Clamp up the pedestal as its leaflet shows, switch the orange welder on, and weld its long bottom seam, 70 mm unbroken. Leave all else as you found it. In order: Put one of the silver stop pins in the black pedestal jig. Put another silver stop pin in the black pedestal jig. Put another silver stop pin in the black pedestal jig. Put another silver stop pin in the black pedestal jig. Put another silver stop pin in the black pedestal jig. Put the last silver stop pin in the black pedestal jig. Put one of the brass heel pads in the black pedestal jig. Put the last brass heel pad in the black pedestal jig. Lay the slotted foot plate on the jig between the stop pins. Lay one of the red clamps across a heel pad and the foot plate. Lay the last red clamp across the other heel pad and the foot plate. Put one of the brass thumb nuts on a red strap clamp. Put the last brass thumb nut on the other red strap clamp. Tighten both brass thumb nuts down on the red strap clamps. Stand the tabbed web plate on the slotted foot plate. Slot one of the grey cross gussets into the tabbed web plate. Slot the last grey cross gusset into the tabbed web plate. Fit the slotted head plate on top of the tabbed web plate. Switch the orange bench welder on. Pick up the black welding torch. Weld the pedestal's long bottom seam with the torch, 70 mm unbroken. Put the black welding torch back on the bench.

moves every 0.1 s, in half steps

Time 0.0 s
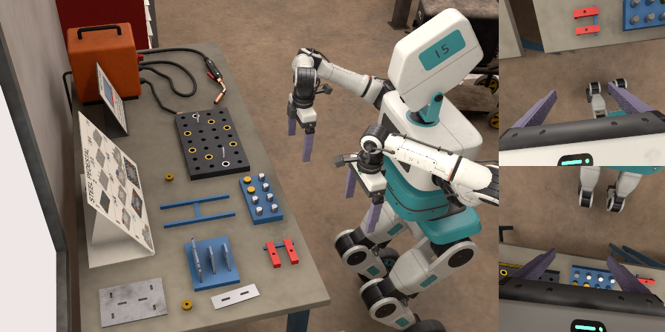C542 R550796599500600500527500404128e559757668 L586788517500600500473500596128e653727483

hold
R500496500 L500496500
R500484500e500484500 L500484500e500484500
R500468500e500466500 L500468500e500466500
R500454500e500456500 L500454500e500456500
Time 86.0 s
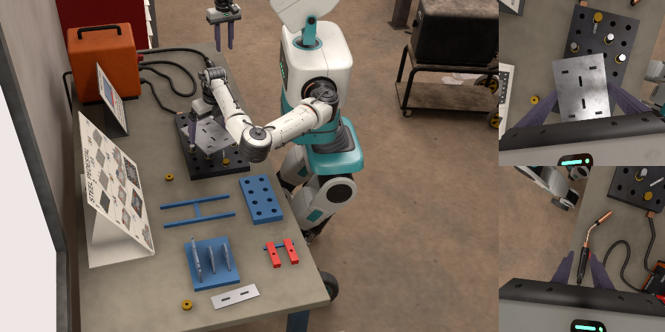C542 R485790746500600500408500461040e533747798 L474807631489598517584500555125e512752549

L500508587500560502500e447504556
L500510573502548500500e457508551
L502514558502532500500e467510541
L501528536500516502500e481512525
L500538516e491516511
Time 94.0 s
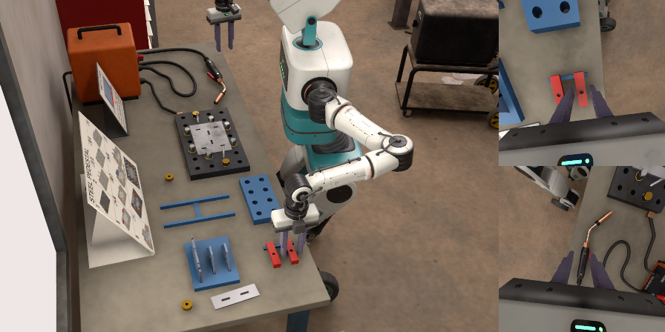C542 R485790746500600500408500461040e533748798 L541829516500600500597500525040e611752541

hold
hold
hold
hold
L500494502
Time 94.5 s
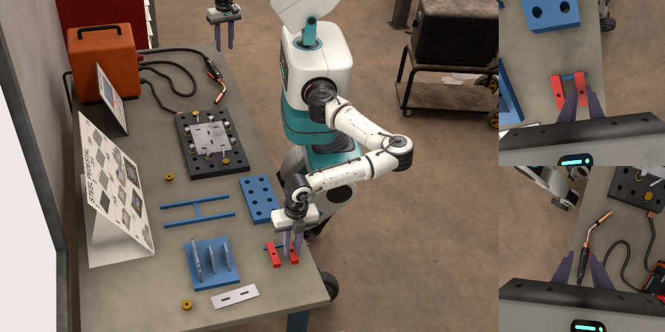C542 R485790746500600500408500461040e533748798 L541829516500600500597500525022e611752541

L500462500
L498426502
L490416514
L476426530e486502490
L457450555
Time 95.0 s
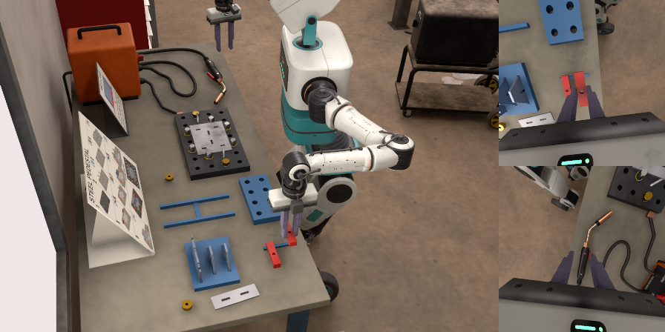C542 R485789746500600500408500461040e533747798 L538811520500600500597500525022e611751541

L442474573
L435490584
L433498586
L433500584
L431500584
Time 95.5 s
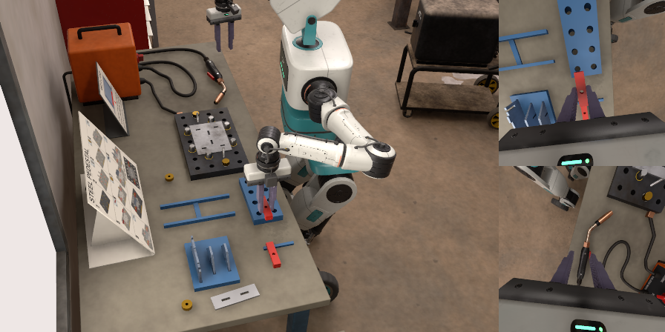C542 R485790746500600500408500461040e533747798 L520809544500600499597500525022e596751533

L433500586
L438500588
L440498589
L442498593
L444500593
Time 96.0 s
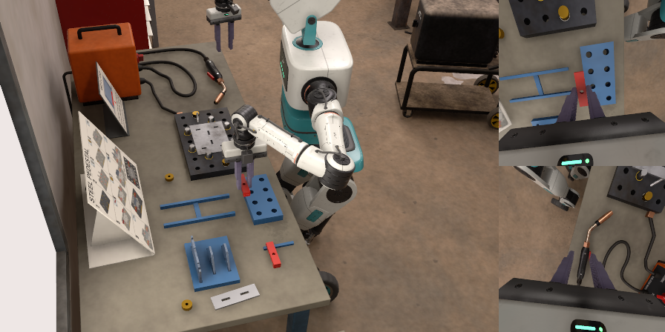C542 R485790746500600500408500461040e533747798 L504809569500600499597500525022e567756527

L444500593
L447498594e381516517
L449498596e383508529
L453498598
L455498597
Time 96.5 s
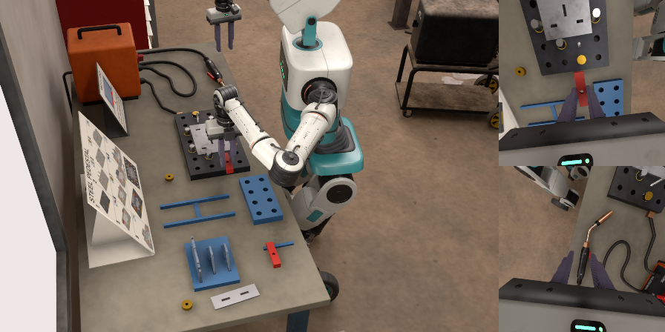C542 R485790746500600500408500461040e533748798 L490809596501600499597500525022e534761534

L455498599
L455500599e407482560
L457500599e418476564
L459498599e422488574
L460498601e425492581
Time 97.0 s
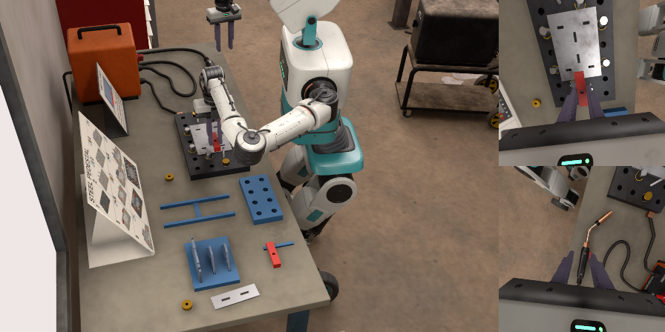C542 R485790746500600500408500461040e533747798 L479809623501600499597499525022e508758553

L460500601
L460498601
L460498601
L460498601
L460498601
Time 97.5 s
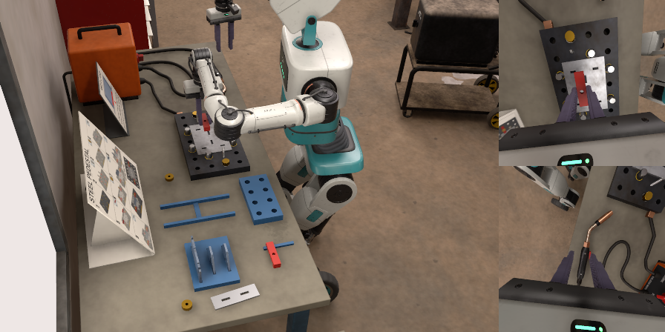C542 R485790746500600500408500461040e533747798 L469809651501600499597499525022e493757579

L459498599
L461502592
L470512571
L478518547
L489514524
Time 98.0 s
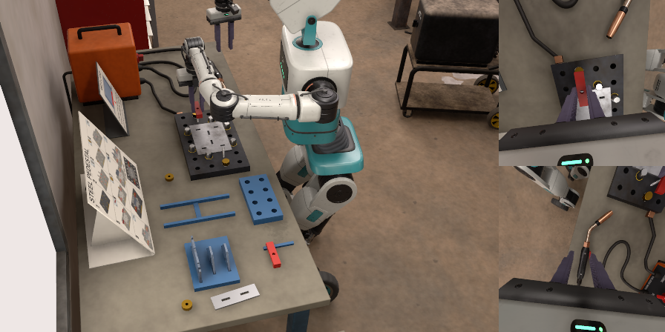C542 R485790746500600500408500461040e533747798 L461812671500600499597500525022e489757602

L497504507
hold
hold
L500510498e500498498
L500520498
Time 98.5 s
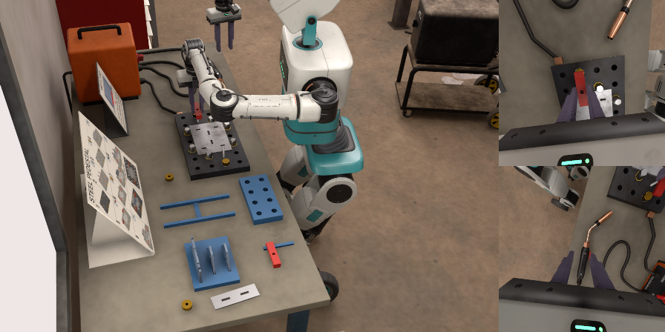C542 R485790746500600500408500461040e533747798 L461814671500600500597500525022e489757602

L498524498
L500526500
L500530500
L500530500
L500518500
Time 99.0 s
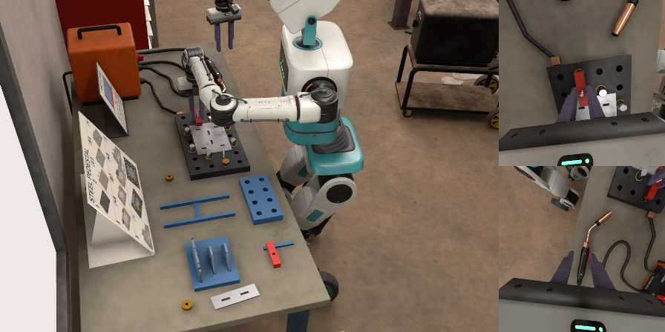C542 R485790746500600500408500461040e533747798 L461821671500600500597500525022e489761602

hold
hold
L500502500500500500518
hold
hold
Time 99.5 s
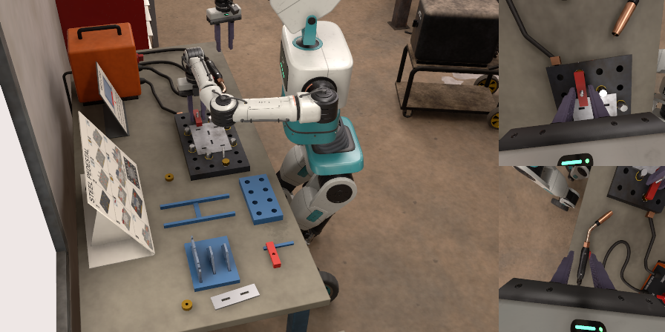C542 R485790746500600500408500461040e533747798 L461822671500600500597500525040e489761602

hold
hold
hold
L503482495
L506452487
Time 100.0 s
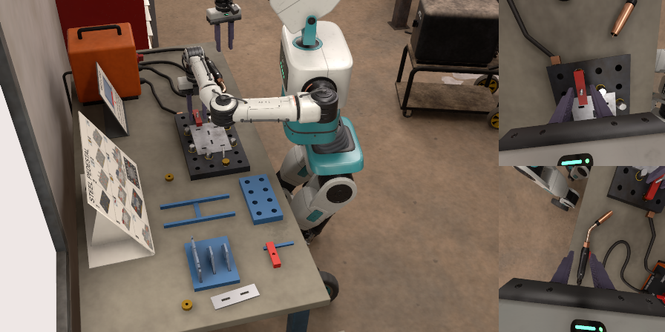C542 R485790746500600500408500461040e533747798 L461819670500600500597500525040e489761601

L514444468500488500500
L523462446500466500500
L532484425500450500500e515494421
L538494414500446498500e521498408
L541500407500446498500
